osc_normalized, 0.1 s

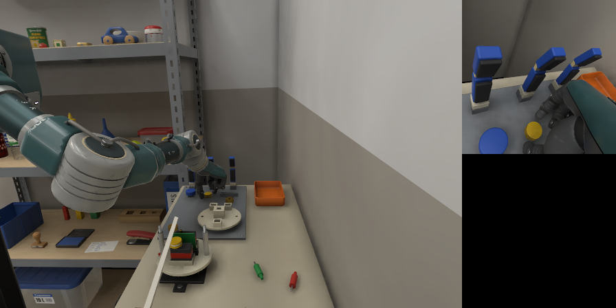R 540 14 15, -8 18 -98, 91 42 0, 21, tips 15 22 125, 15 72 125, 7 44 74, -10 40 66, -21 39 60. Base. Camera 389 -793 397, 26 92 -30, 96 -29 -4

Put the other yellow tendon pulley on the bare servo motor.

[0.000, 0.000, 0.000, 0.000, 0.000, 0.000, 0.73, 0.000, 0.006, 0.000, 0.000, 0.000, 0.000, 0.000, 0.000, 0.000, 0.000, 0.000, 0.000, 0.000, 0.000, 0.000, 0.000, 0.000, 0.000]
